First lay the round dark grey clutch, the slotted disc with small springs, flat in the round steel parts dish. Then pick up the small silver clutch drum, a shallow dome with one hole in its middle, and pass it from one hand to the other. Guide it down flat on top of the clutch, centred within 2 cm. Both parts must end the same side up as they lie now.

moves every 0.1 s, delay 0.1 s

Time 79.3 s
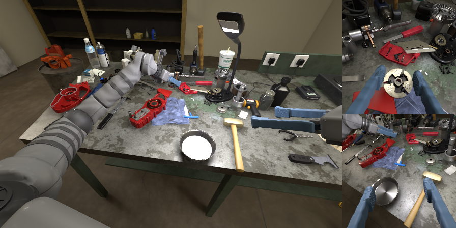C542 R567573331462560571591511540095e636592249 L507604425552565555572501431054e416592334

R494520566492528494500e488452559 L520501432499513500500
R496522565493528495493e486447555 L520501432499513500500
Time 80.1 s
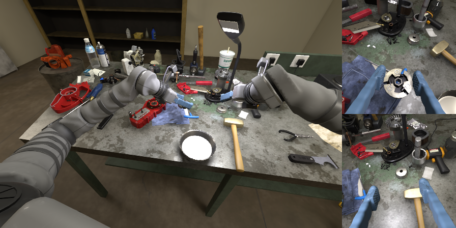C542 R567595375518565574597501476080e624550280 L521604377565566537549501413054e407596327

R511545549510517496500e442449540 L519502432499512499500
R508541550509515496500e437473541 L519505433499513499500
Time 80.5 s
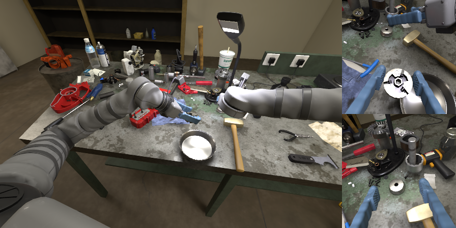C542 R570608390533557575592500460080e605538293 L526605357570566529538500407054e407599325

R499515522503505499500 L513524452500508500500
R499508511 L509524465500506500500
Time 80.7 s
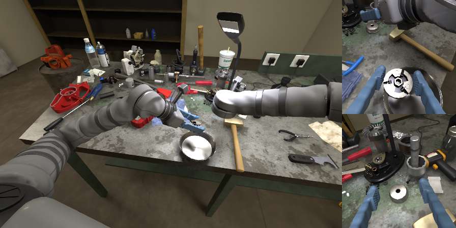C542 R570612395538554575589500455080e599540296 L529609347571566525532501405054e407602323

L505517480
hold
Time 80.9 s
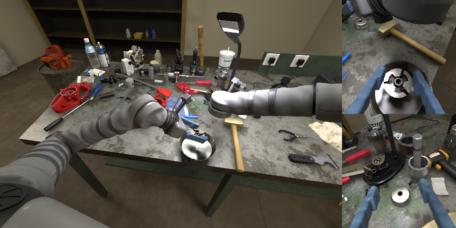C542 R569613397539553575589500454080e598540297 L530613341572566522529501404054e407605322

hold
R500500500 L500501500
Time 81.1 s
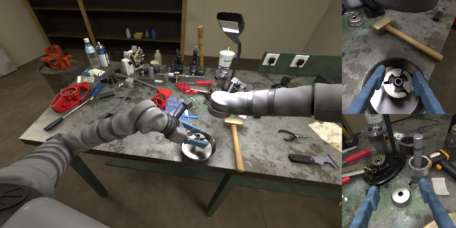C542 R569613397539553575589500454080e598540297 L531614340572566522528500404054e407605321

hold
hold
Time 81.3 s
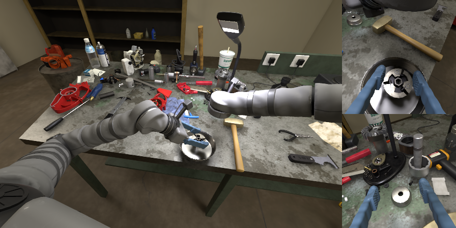C542 R569613397539553575589500454080e598540297 L531615340572566522528500404054e407605321

hold
L500511501
L500521501
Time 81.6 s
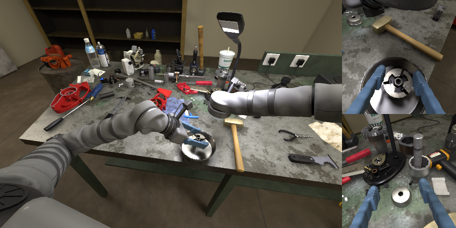C542 R569613397539553575589500454080e598540297 L531615340572566522528500404054e407605321

L499527501
L499524501
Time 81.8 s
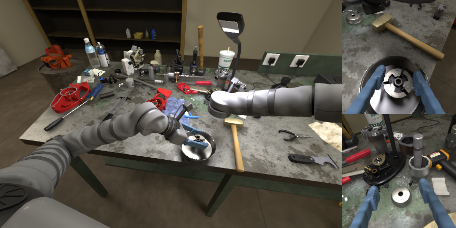C542 R569613397539553575589500454080e598540297 L531620340572566521528500404054e406607319

L499519501
L500515500
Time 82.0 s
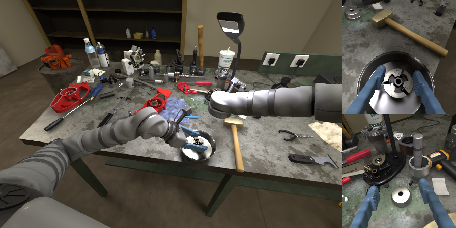C542 R569613397539553575589500454080e598540297 L531624340572566522528500404054e405609317

L500509500
hold
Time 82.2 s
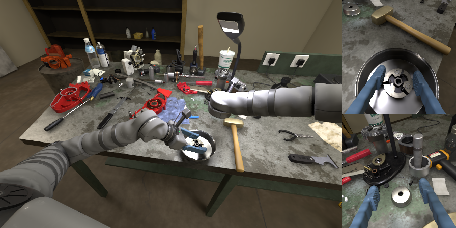C542 R569613397539553575589500454080e598540297 L531626340572566522528500404054e405610316

hold
hold
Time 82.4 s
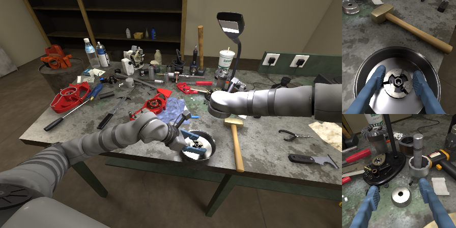C542 R569613397539553575589500454080e598540297 L531626340572566522528500404054e405610316

L500500500500500500516
hold
hold
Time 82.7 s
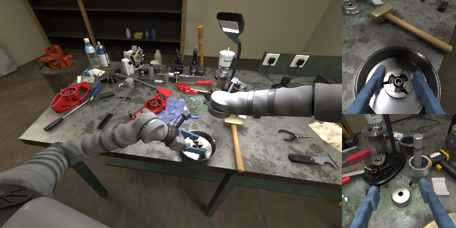C542 R569613397539553575589500454080e598540297 L531626340572566522528500404055e405610316

hold
hold
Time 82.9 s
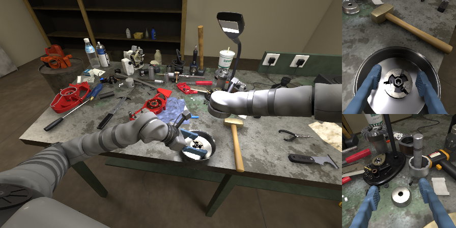C542 R569613397539553575589500454080e598540297 L531626340572566522528500404070e405610316

hold
L498493499
L494481498
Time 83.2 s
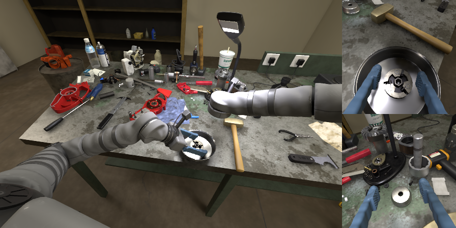C542 R569613397539553575589500454080e598540297 L530625340572566522528500404070e405610316

L489466499
L483455500499500500500
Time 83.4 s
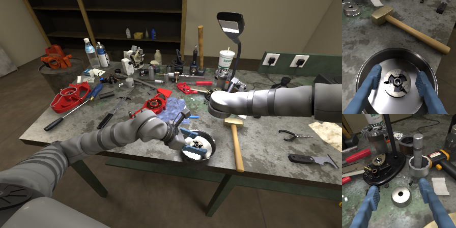C542 R569613397539553575589500454080e598540297 L529621340572566522529500404070e404607318

L478451508497499500500
L472452519495497500500
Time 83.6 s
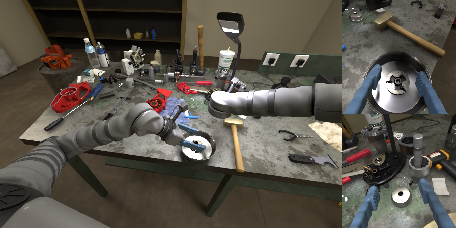C542 R569613397539553575589500454080e598540297 L525611341572566521529499404070e402603320

L468458533493496499500
L465465543491495499500
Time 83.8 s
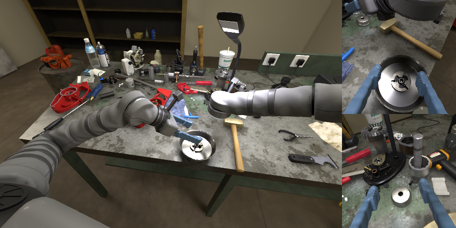C542 R569613397539553575589500454080e598540297 L519603347572566521532495405070e399597322

L464469548490495499500
L464472549490494499500
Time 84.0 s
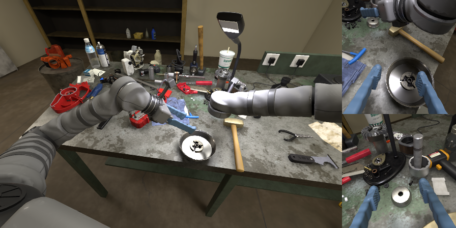C542 R569613397538553575589500454080e598540297 L513598355572567519535489407070e395593322

L467475545491494499503
L473480537493495499503
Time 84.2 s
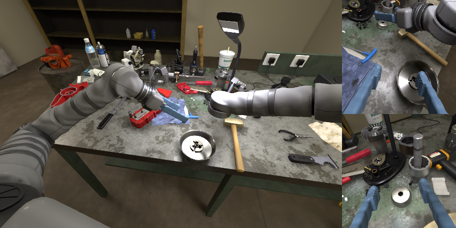C542 R569613397538553575589500454080e598540297 L507594363571568517538484409070e393589322

L482486526495497499503
L490492514
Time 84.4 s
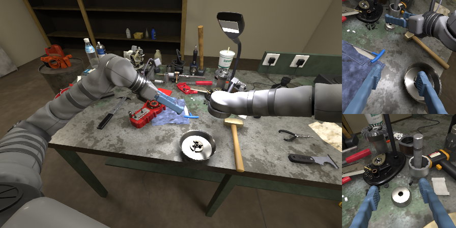C542 R569613397539553575589500454080e598540297 L505592366572568517539481410073e392587322

L496497506499499500500
hold
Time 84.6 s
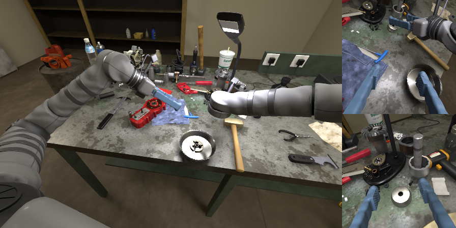C542 R569613397539553575589500454080e598540297 L504591368572568516539480410073e392586322

hold
hold
hold
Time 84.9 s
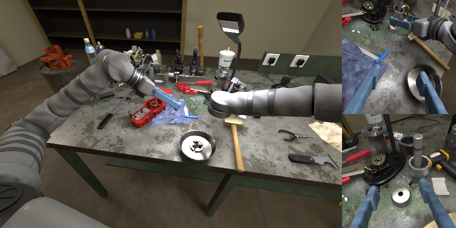C542 R569613397539553575589500454080e598540297 L504591368571568517540480410073e392586323

hold
R503512506e495507504
R505524512e491515506
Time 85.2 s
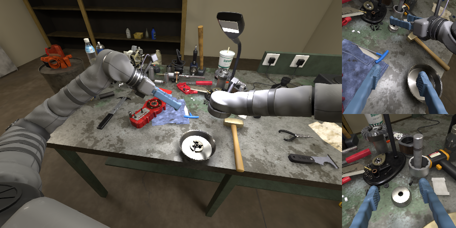C542 R570614398539553575589500454080e598540297 L504591368571568517540480410073e392586323

R507535517e487522509
R506535517e487524508 L500500500
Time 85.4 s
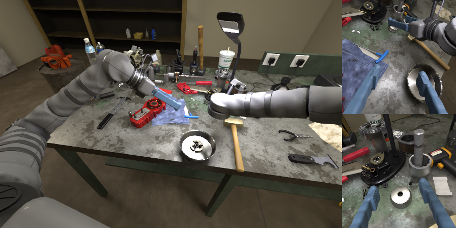C542 R571619400539553575589500454080e596544298 L504591368571568517540480410073e392586323

R505531513e489521507
R504524509e491516505
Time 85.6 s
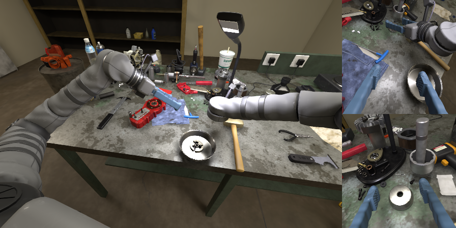C542 R572626403539553575589500454080e594548300 L504591368571568517540480410073e392586323

R502515505
hold
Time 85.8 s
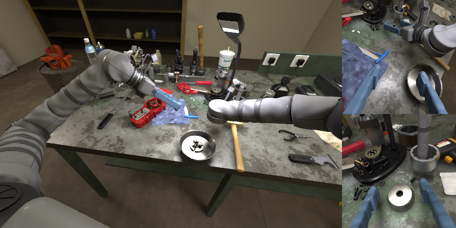C542 R572628404539553575589500454080e593550300 L504591368571568517540480410073e392586322

hold
R500500500500500500460
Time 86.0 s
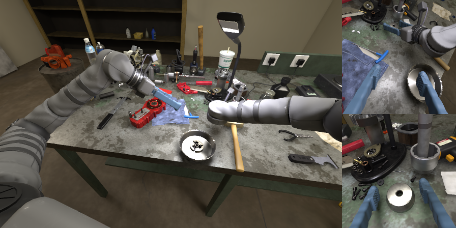C542 R572629404539553575589500454080e593550300 L504591368571568517540480410073e392586322

R500500500500500500460
R500500500500500500460
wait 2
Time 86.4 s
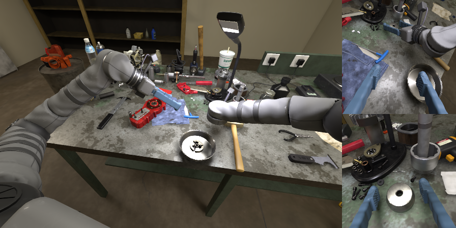C542 R572629404539553575589500454075e593550300 L504591368571568517540480410073e392586322

R500500500500500500460
R500500500500500500490
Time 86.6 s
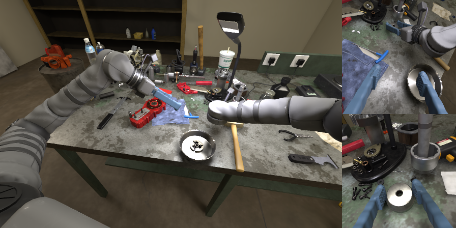C542 R572629404539553575589500454050e593550300 L504591368571568517540480410073e392586322

R500500500500500500490
R500500500500500500490
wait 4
R499487497
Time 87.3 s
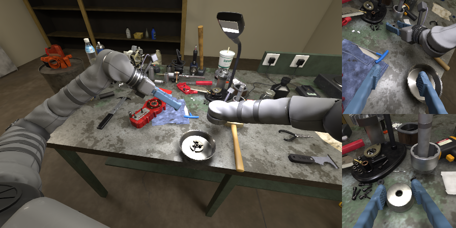C542 R572629404539553575589500454050e593550300 L504591368571568517540480410073e392586322

R497473494
R493455489500499499500
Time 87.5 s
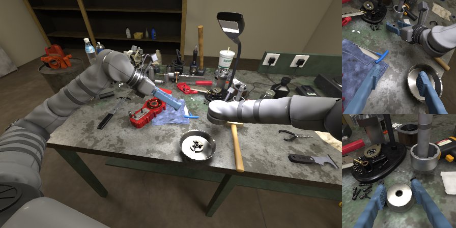C542 R572625403538553576589500455050e594548300 L504591368571568517540480410073e392586322

R489447484499497498500
R479449477498493494500
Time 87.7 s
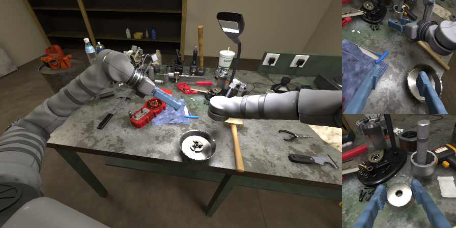C542 R570617401538553576590499456050e595541298 L504591368571568517540480410073e392586322

R471458470497488491500e500454489
R465473466496485488500e495460491
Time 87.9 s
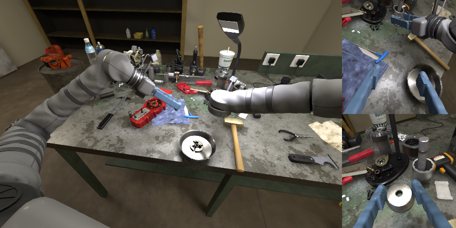C542 R566609396536552577592495461050e596533297 L504591368571568517540480410073e392586322

R462485464496482487500e493467493
R461494464496481487500e491474495
